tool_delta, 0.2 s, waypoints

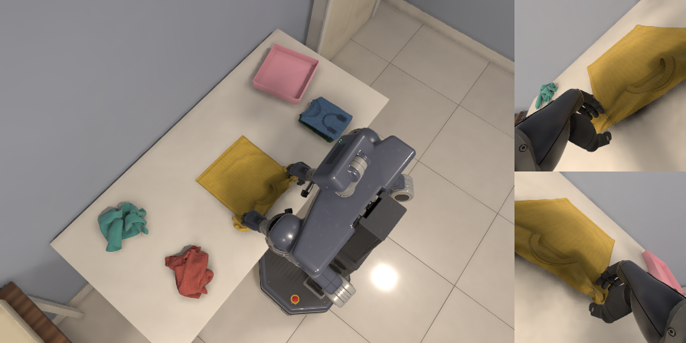R 208 1702 725, -7 100 6, -75 -9 66, 37, tips 15 21 124, 21 73 126, 4 73 125, -12 73 122, -28 75 109. L 29 1702 520, -7 100 6, 75 9 -65, 37, tips 15 -21 124, 21 -73 125, 4 -73 125, -12 -73 122, -28 -75 109. Base. Camera 1747, 2 91 41, 100 -2 0

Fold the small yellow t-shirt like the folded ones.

R498501468502500500501t500500500i500501500m500500499r500500500l500500500 L498498467499500500501t500500500i500500500m500500500r500500500l500500500 B500500500
